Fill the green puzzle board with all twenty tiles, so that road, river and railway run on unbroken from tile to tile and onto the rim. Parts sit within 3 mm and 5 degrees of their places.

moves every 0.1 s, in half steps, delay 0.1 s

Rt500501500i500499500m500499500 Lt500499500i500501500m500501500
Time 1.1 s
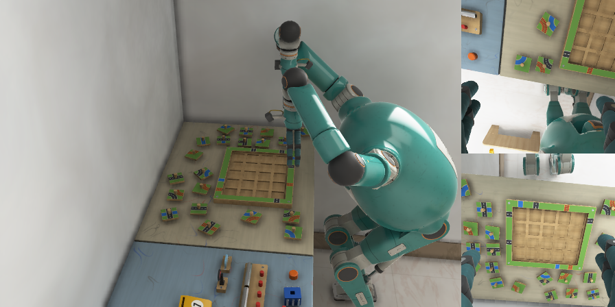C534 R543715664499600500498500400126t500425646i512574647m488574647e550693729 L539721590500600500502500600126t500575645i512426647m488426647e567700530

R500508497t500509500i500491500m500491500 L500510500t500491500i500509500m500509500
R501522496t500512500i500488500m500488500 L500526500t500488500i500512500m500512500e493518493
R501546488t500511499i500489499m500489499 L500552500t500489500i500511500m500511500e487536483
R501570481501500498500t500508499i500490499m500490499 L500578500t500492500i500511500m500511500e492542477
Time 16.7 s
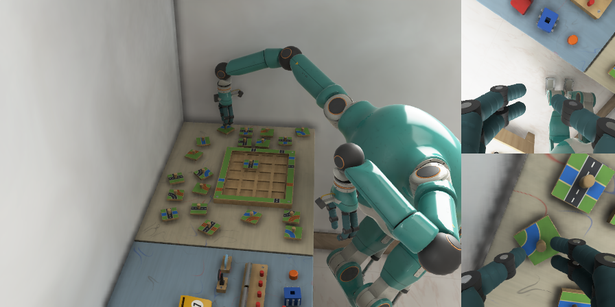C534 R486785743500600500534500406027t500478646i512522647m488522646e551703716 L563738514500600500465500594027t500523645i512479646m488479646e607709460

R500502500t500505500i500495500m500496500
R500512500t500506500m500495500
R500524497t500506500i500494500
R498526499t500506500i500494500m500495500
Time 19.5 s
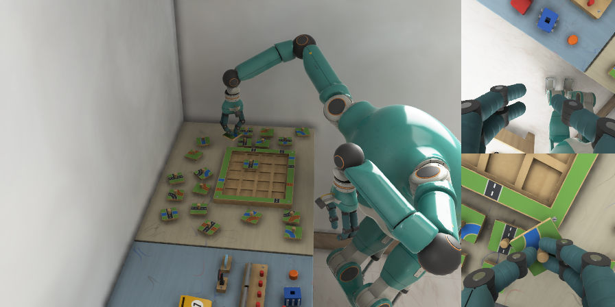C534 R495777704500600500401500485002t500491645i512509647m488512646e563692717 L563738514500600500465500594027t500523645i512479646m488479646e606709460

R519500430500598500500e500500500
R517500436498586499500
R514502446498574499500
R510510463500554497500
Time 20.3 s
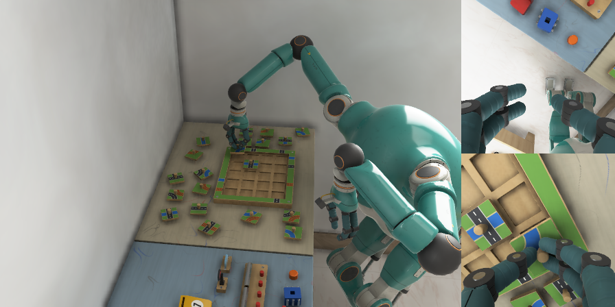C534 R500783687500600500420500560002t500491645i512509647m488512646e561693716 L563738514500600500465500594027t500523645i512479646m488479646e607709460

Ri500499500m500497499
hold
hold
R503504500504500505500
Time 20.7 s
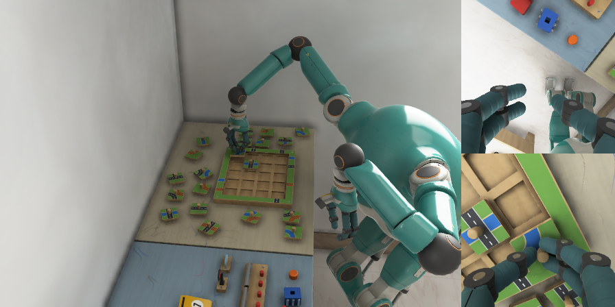C534 R500785687500600500420500560002t500491645i512509647m488512646e560694716 L563738514500600500465500594027t500523645i512479646m488479646e607709460

R504510498504500508500
R502514497
R501516498
R500516500502500501500
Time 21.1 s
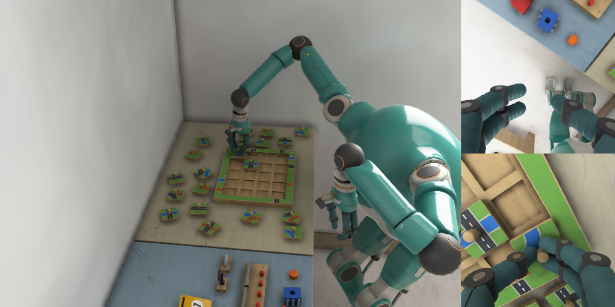C534 R500787687497600502420496560002t500491645i512509647m488512646e560693716 L563738514500600500465500594027t500523645i512479646m488479646e607709460

R500514500
hold
R502508501m500500501
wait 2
R502500501
R502492501
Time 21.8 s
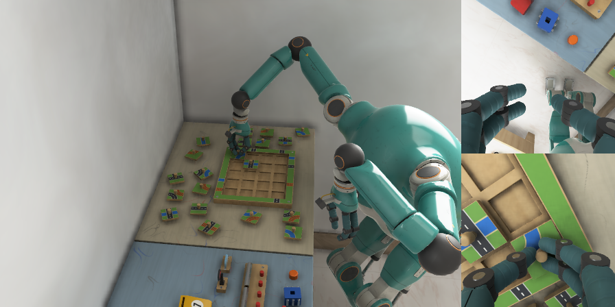C534 R500788687496600503420495560002t500491646i512509647m488511646e559694716 L563738514500600500465500594027t500523645i512479646m488479646e607709460

R499486502
R500484500
R500490500
Ri500498499m500498499
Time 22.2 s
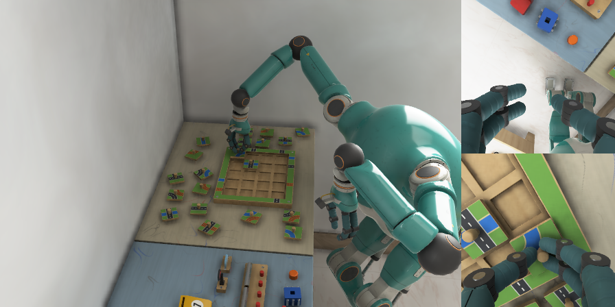C534 R500786687496600503420495560002t500491645i512509647m488512647e560693716 L563738514500600500465500594027t500523645i512479646m488479646e607709460

hold
hold
R500500500490498503500
R502500501481496506500
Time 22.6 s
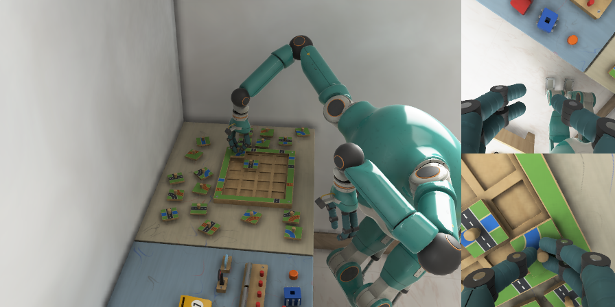C534 R500786687496600502420495560002t500491645i512509647m488512646e560693716 L563738514500600500465500594027t500523645i512479646m488479646e607709460

R500502503
R500508500
R500512500
R500514500
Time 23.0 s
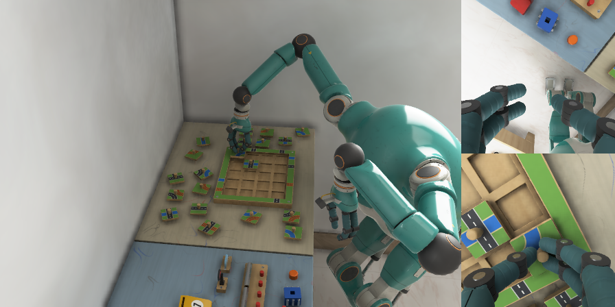C534 R500787687493600494419498559002t500491645i512509647m488512646e563691716 L563738514500600500465500594027t500523645i512479646m488479646e607709460

R500514500499500502500
R500512500
R500508500
hold
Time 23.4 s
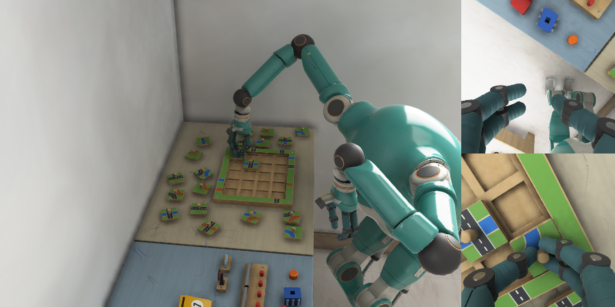C534 R500789687493600494419498559002t500491645i512509647m488512646e562692716 L563738514500600500465500594027t500523645i512479646m488479646e607709460

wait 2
Rt500501500i500499500
R500506500i500499500m500499500
R500504500t500499500i500501500m500501500
R500498500t500498500i500503500m500502500
R500480500t500496500i500504500m500504500
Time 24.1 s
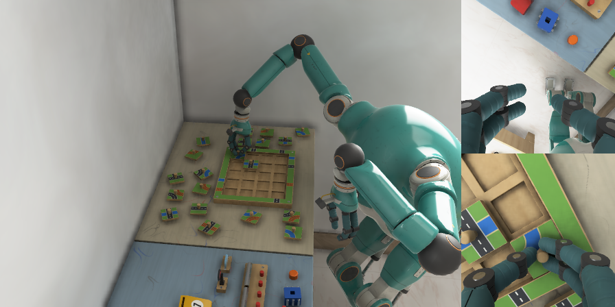C534 R500789687493600494419498559002t500491645i512509647m488512646e562692716 L563738514500600500465500594027t500523645i512479646m488479646e607709460

R499462502t500495500i500505500m500505500
R489454509502500497500t500489500i500511500m500510500
R476456520505500494500t500490500i500509500m500507501
R455474534505500494500m500504501
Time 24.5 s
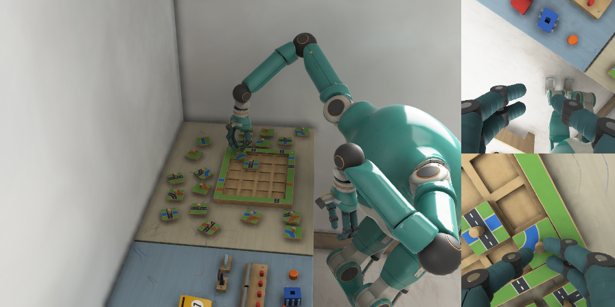C534 R498782689494600495419498559019t500482645i512517647m488520646e563691716 L563738514500600500465500594027t500523645i512479646m488479646e607709460

R439492550506500495500
R427502561506498495500
R418502566506498495500
R414502571505500496500
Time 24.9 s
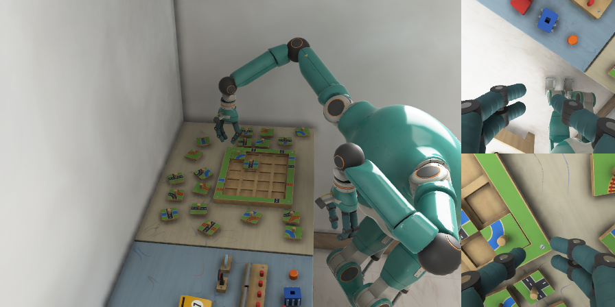C534 R485779700499600498419500558027t500477645i512521647m488522647e553699715 L563738514500600500465500594027t500523645i512479646m488479646e607709460

R415502570
R424508564
R437518553
R456526537e457536474
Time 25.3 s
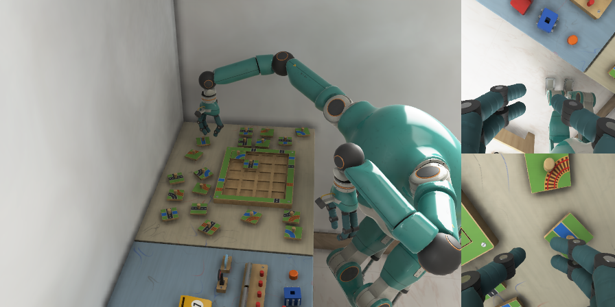C534 R468781714501600499419501559027t500477645i512521647m488522647e540711710 L563738514500600500465500594027t500523645i512479646m488479646e607709460

R474528523
R485518511
hold
hold
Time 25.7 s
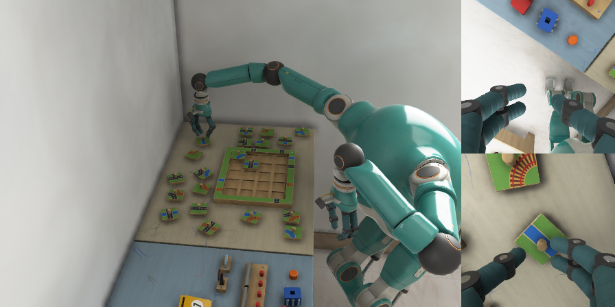C534 R463785719500600499419501559027t500477645i512521647m488522647e535715707 L563738514500600500465500594027t500523645i512479646m488479646e607709460

hold
hold
R502512501t500504500i500495500m500495500 L497514498e508496499
R500522503t500505500m500494500 L493532493e521492495
R500524500t500505500i500494500m500494500 L489556485e528492495
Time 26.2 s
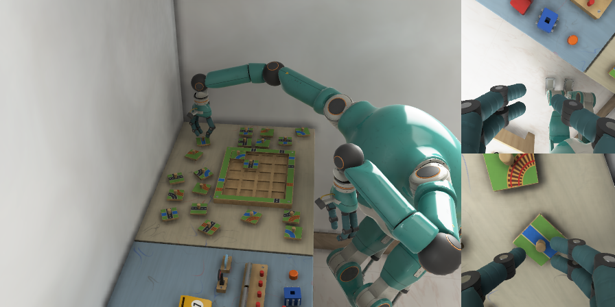C534 R463786719500600500419500559025t500478645i512520647m488521647e536715707 L563739514500600500465500594027t500523645i512479646m488479646e607709460

R500518500t500505500i500494500m500494500 L484576481e527504493
R501514498t500505500i500494500m500494500 L485586479
R498506499t500505500i500494500m500494500 L486578482500500500500
Rt500505500i500494499m500494499 L489558485
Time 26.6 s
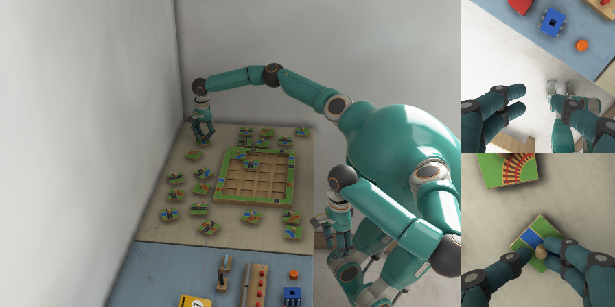C534 R463790719500600500419500559011t500485645i512513647m488513647e535716707 L560754511500600500465500594027t500523645i512479646m488479646e612710458

Rt500505500i500494499m500494499 L491536491
Rt500501500i500494500m500494500 L496516495
Rt500502499i500499499m500498499
L500500500
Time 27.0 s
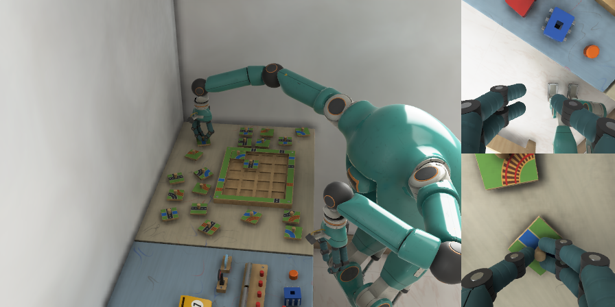C534 R463791719500600500419500559003t500488646i512508647m488508647e535717707 L558763508500600500465500594027t500523645i512479646m488479646e613714458

R500496500i500500499m500500499
R500484500
R503470500500498500500
R513458492500490500500
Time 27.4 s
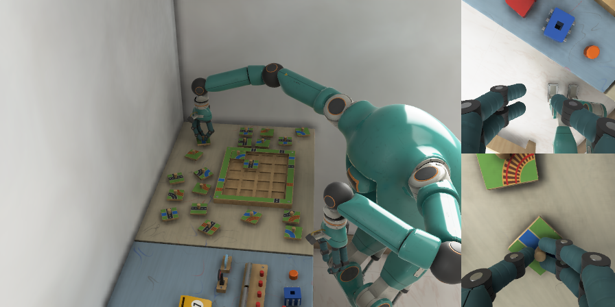C534 R463788719500600500419500559003t500488646i512509647m488509647e535715707 L558763508500600500465500594027t500523645i512479646m488479646e613714458

R528454481500478500500
R552456466500458500500
R572464451498440499500
R592470438498428499500
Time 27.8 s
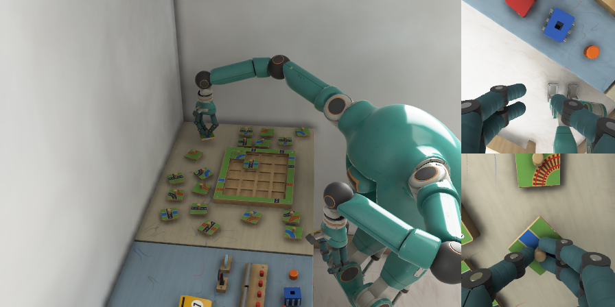C534 R471779713500600501408499538003t500488646i512509647m488509647e546704713 L558763508500600500465500594027t500523645i512479646m488479646e613714458

R602476430498420499500
R606482428498416499500
R603486429498416499500e573454511
R593490436498424499500
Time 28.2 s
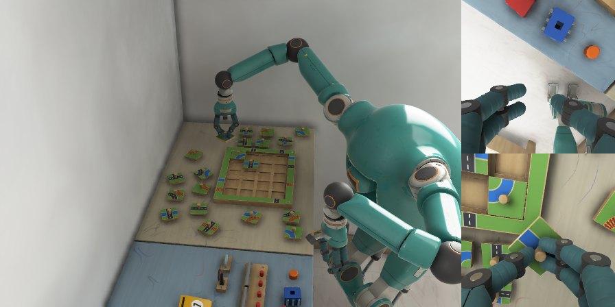C534 R493774698499600501402500480003t500488646i512509647m488509647e563691716 L558763508500600500465500594027t500523645i512479646m488479646e613714458

R579492446497436498500
R554494463497454498500
R532498476498472499500
R515500489
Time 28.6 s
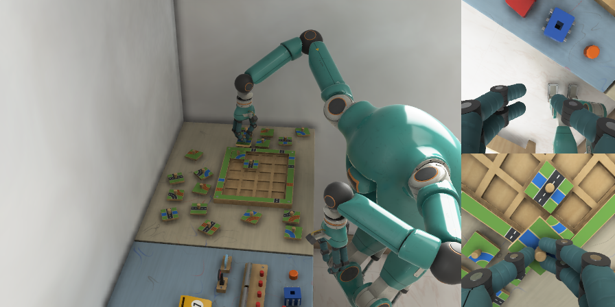C534 R507773688500600500419500442003t500488646i512509647m488509647e571687717 L558763508500600500465500594027t500523645i512479646m488479646e613714458

R504500498498496499500
hold
hold
B499500500
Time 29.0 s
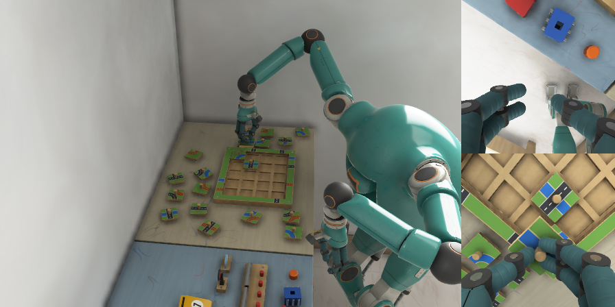C534 R509773687500600500421500439003t500488646i512509647m488509647e571687717 L558763508500600500465500594027t500523645i512479646m488479646e613714458

B491505500
B479512500
B467518500
B463520501
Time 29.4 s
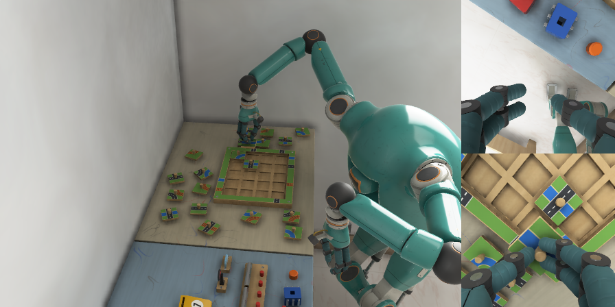C534 R512774687501600499421500439003t500488646i512509647m488509647e575687716 L561763508501600500465500594027t500523645i512479646m488479646e617714457

B468518501
B482510500
hold
hold
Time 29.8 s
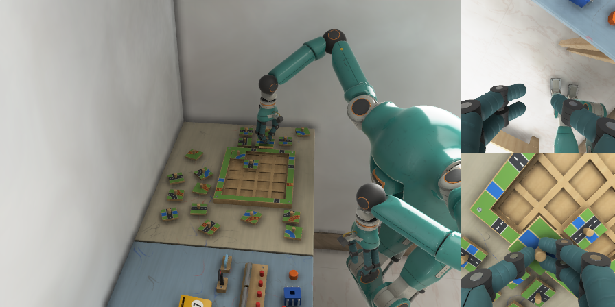C534 R529772684500600500421500439003t500488646i512509647m488509647e590687714 L578763505499600500465500594027t500523645i512479646m488479646e633714455

hold
hold
hold
hold
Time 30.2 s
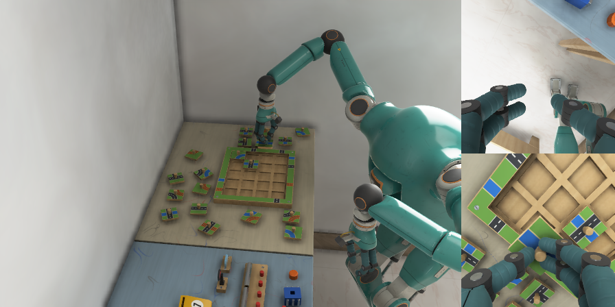C534 R527773685500600500421500439003t500488646i512509647m488509647e589687714 L577763506500600500465500594027t500523645i512479646m488479646e632714455

hold
hold
hold
R501502498
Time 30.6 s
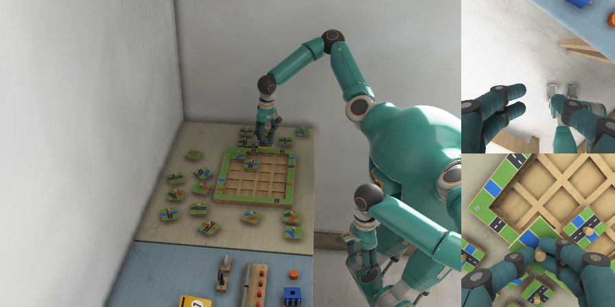C534 R527773685500600500421500439003t500488646i512509647m488509647e589687714 L577763506500600500465500594027t500523645i512479646m488479646e632714455

R501506498
R503510500
R504512498500498500500
R504512498
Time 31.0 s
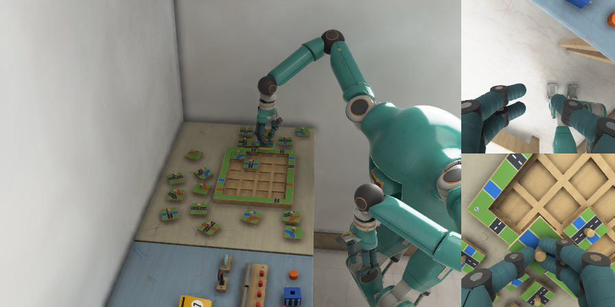C534 R528775684500600500421500439003t500488646i512509647m488509647e589687714 L577763506500600500465500594027t500523645i512479646m488479646e632714455

R504514498
R504520498
R502528497
R501536498
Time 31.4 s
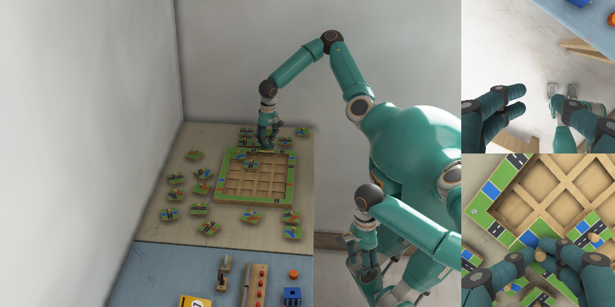C534 R528778684500600500421500438003t500488646i512509647m488509647e588688714 L577763506500600500465500594027t500523645i512479646m488479646e632714455

R500540500
R502526501502500501500
hold
R500500500
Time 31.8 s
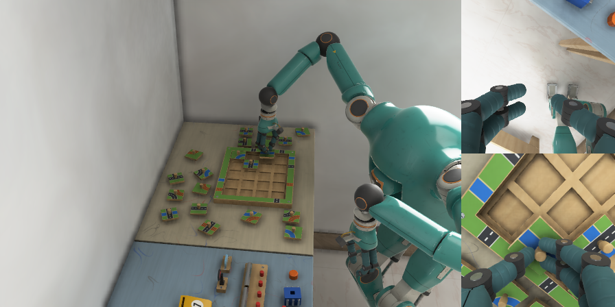C534 R528785684500600500421500438003t500488646i512509647m488509647e585689714 L577763506500600500465500594027t500523645i512479646m488479646e632714455

hold
hold
hold
R498504499499500502500
R498510499
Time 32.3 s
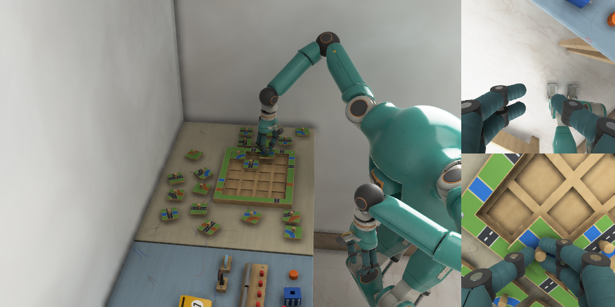C534 R528785684499600500421499438003t500488646i512509647m488509647e585689714 L577763506500600500465500594027t500523645i512479646m488479646e632714455

R500514500
R500514500
R499514502
R499514502
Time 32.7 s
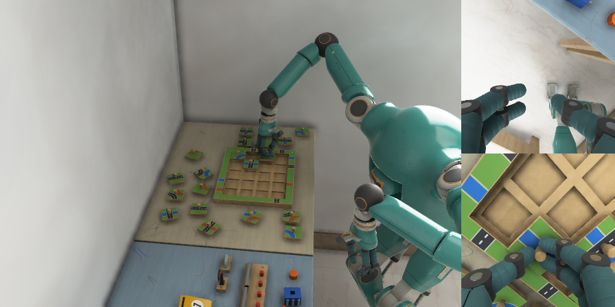C534 R528788684499600500421499438003t500488646i512509647m488509647e584690714 L577763506500600500465500594027t500523645i512479646m488479646e632714455

R502508501
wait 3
R500502500i500499500
Rt500499500i500499500m500499500
R500500500t500498500i500502500m500502500
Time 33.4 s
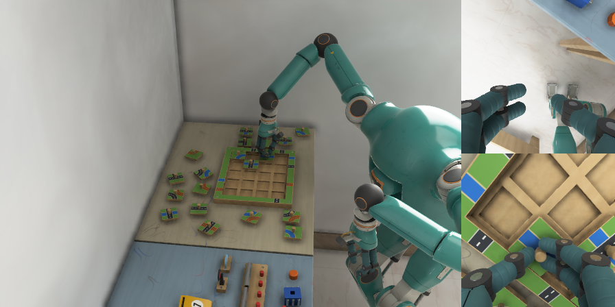C534 R528789684499600500421499438004t500488646i512509647m488509647e583690714 L577763506500600500465500594027t500523645i512479646m488479646e632714455

R500494500t500497500i500503500m500503500
R500476500t500496500i500505500m500505500
R499460502t500492500i500509500m500509500
R494458515t500492500i500510500m500510500
R487462532
